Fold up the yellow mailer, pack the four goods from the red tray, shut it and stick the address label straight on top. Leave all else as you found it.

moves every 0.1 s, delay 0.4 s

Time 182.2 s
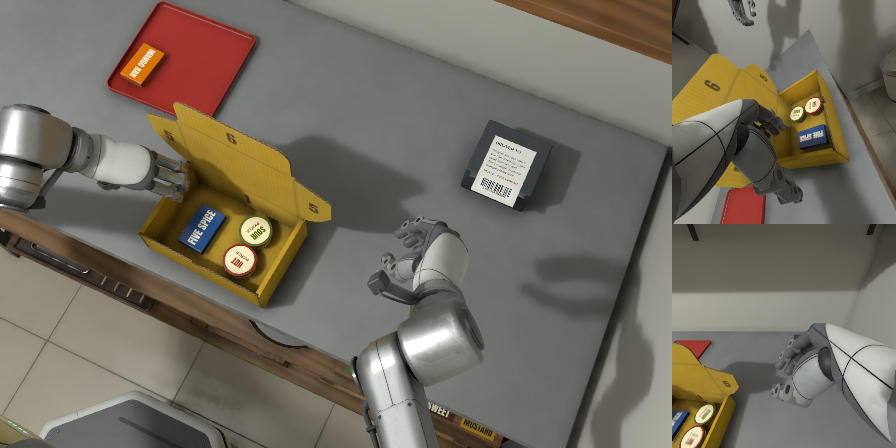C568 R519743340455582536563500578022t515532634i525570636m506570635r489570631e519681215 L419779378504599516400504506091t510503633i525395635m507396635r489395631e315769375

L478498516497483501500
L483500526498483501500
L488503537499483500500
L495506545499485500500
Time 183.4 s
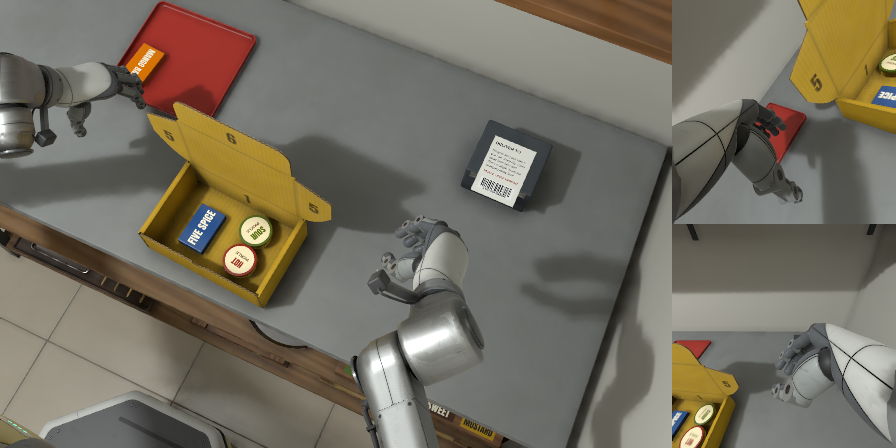C568 R519743340456582536563500578022t515532634i525570636m506570635r489570631e519681215 L402782416497600504422500438091t510503633i525395635m507396635r489395631e308769374

L505507549501488499500
L504505541501490499500
L503504530502493500500
L501501515502496500500
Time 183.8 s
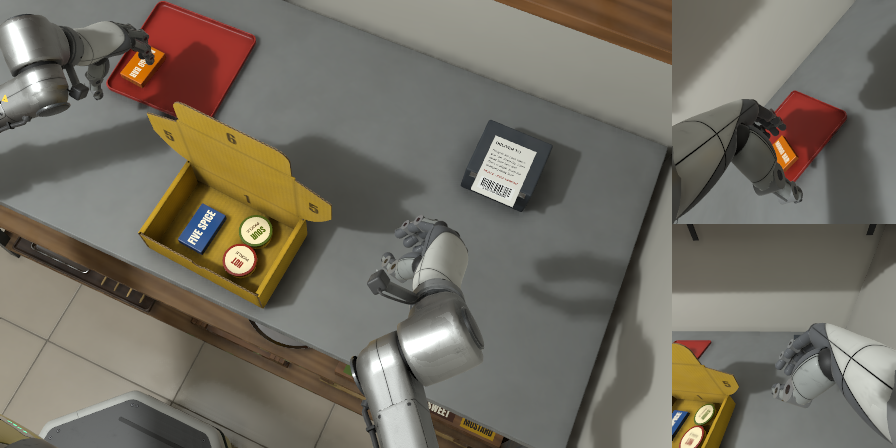C568 R519743340456582536563500578022t515532634i525570636m506570635r489570631e519681215 L404785438496600504435500424091t510503633i525395635m507396635r489395631e317766378

L500500504
hold
hold
hold
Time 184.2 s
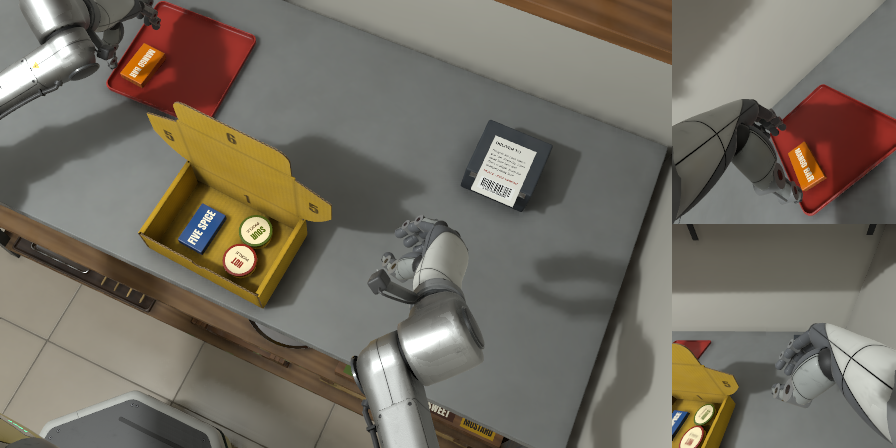C568 R519743340456582536563500578022t515532634i525570636m506570635r489570631e519681215 L406788456496600503448500415091t510503633i525395635m507396635r489395631e326762381

hold
L500499499
L500499499
hold
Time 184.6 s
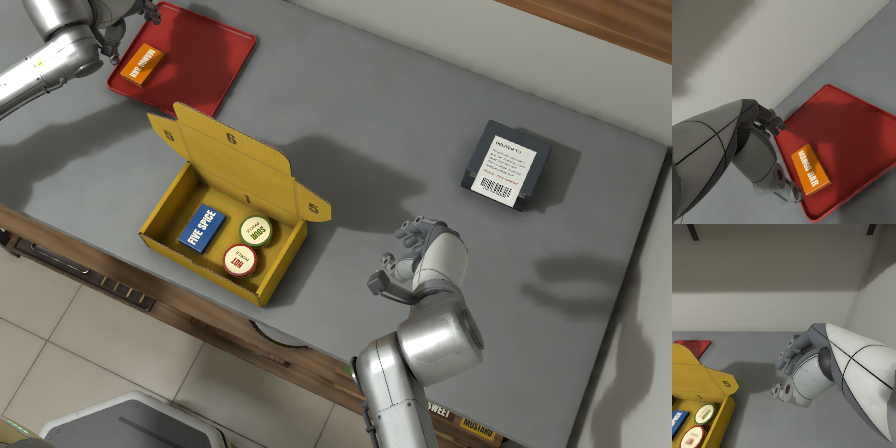C568 R519743340456582536563500578022t515532634i525570636m506570635r489570631e519681215 L406789458496600504449501414091t510503633i525395635m507396635r489395631e327762382

hold
L499507499
L498516499
L498525499
L497529499500499499500
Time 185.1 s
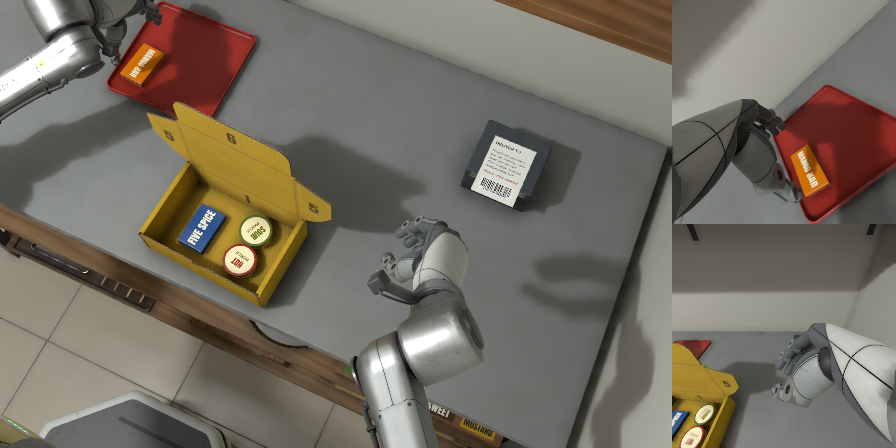C568 R519743340456582536563500578022t515532634i525570636m506570635r489570631e519681215 L406789458496600504449502414091t510503633i525395635m507396635r489395631e327762382

L498526499
L499519499
L499515499
L498513499
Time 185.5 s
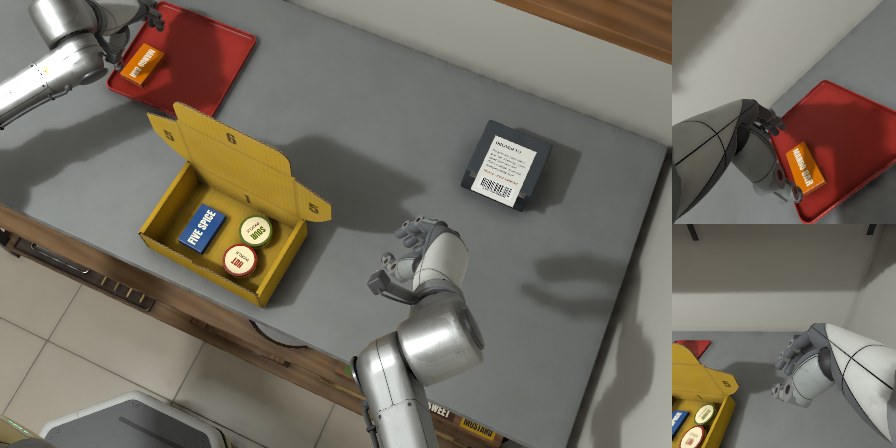C568 R519743340456582536563500578022t515532634i525570636m506570635r489570631e519681215 L406795457496600504448501414091t510503633i525395635m507396635r489395631e327765380

L498507499
hold
hold
hold
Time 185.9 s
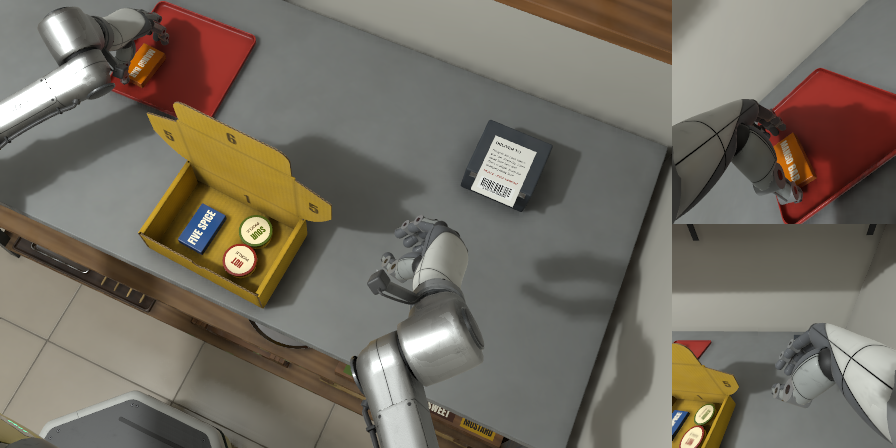C568 R519743340456582536563500578022t515532634i525570636m506570635r489570631e519681215 L406805457497600504449502414091t510503633i525395635m507396635r489395631e328768377

hold
hold
L498499500
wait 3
Lt501495500i500505500m500504500r500504500
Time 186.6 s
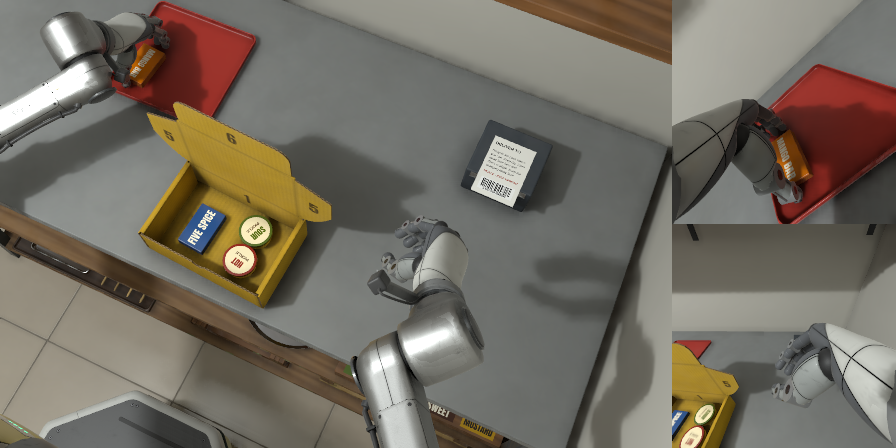C568 R519743340456582536563500578022t515532634i525570636m506570635r489570631e519681215 L406807457497600504449502414091t510503633i525395635m507396635r489395631e328769376

Lt501493500i500506500m500505500r500506500
Li500506500m500505500
Lt501494500i500506500m500505500r500506500
Lt501494500i500506500m500505500r500506500
Lt500498500i500501500m500505500r500505500
Lt500494501i500502501m499500500r500501500
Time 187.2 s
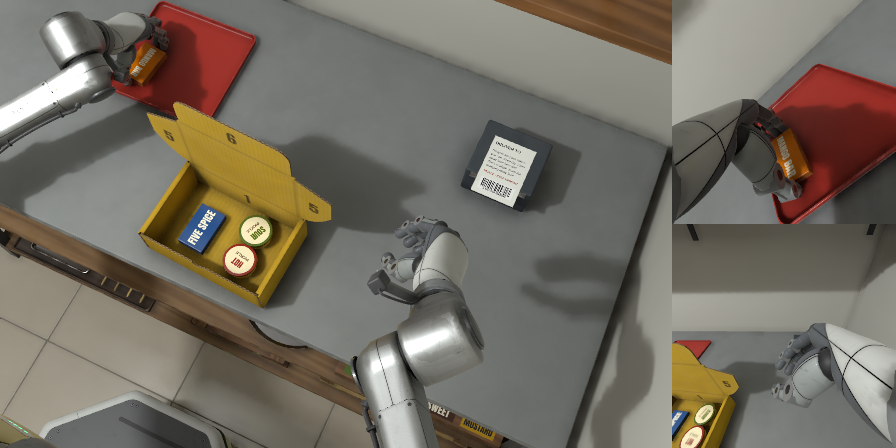C568 R519743340456582536563500578022t515532634i525570636m506570635r489570631e519681215 L406807457497600504449502414081t511498633i525400635m507400635r489399631e328769376

Lt501489501i500504501m499500500r500501500
Lt501488501i500506501
Lt500489500m500502500
Lt500490500i499506500
Lt500490500
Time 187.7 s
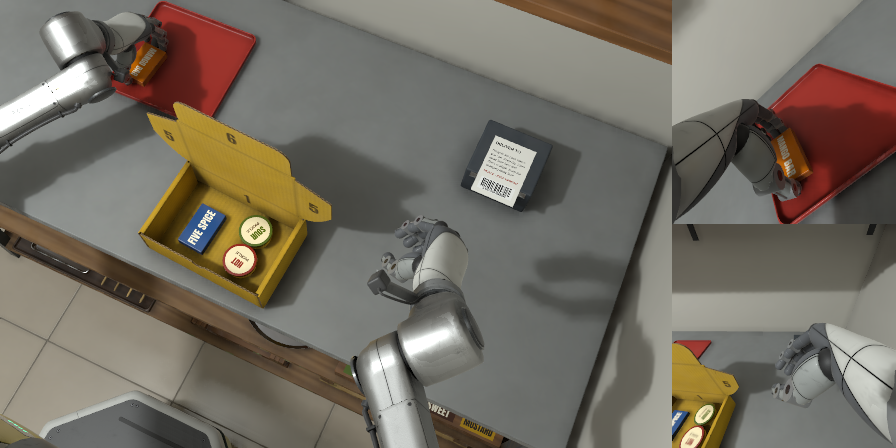C568 R519743340456582536563500578022t515532634i525570636m506570635r489570631e519681215 L406807457497600504449502414077t511496634i525403636m506403635r489404631e328769376

Lt500490500
L499493499t500490500
L498482499t500490500
L498469497t500490500
L498458493t500490500
L498459480t500490500
L496471464500500501500t500490500e488501499
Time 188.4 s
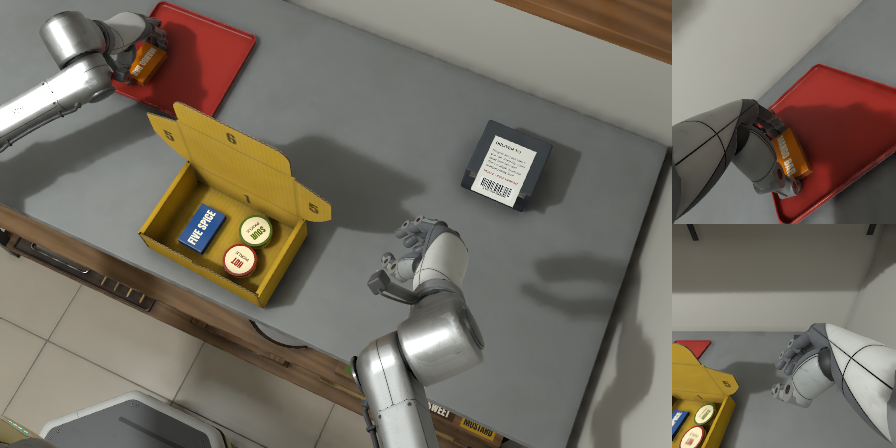C568 R519743340456582536563500578022t515532634i525570636m506570635r489570631e519681215 L406806457497600504449502414075t511495634i525403636m506402635r489403631e328769377

L493482453t499490500e485508493
L493487448t499490500e487513490
L494491447t499490500m501502500e491514489
L494492448499499501500t499490500e494513489
